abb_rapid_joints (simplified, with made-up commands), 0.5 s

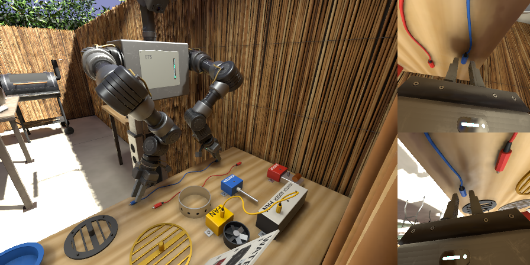R joints 84 11 -140 112 -74 -17 -74, 369 -305 851, -2 -50 -87, 100 -3 -1, 25. L joints 84 -14 -138 97 -74 -3 -74, 390 140 851, 6 50 -86, -99 11 0, 25. Torso joints 840. Base. Camera 922 -494 1346, -67 63 -39, 69 73 0
T_ROB_R: MoveAbsJ [84.0,11.4,-139.5,111.7,-74.1,-16.5,-74.3], v10, fine, tool0;
T_ROB_R: g_MoveTo 25.0;
T_ROB_L: MoveAbsJ [84.3,-14.0,-137.9,96.7,-73.9,-2.8,-74.1], v10, fine, tool0;
T_ROB_L: g_MoveTo 25.0;
Set_torso [840.0];
Set_base [0.0,0.0,0.0];

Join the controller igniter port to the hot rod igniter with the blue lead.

T_ROB_R: MoveAbsJ [82.2,11.6,-140.1,109.5,-73.1,-17.7,-75.9], v30, fine, tool0;
T_ROB_L: MoveAbsJ [82.4,-13.9,-139.2,94.7,-73.0,-4.1,-75.1], v30, fine, tool0;
Set_base [0.1,0.0,0.0];
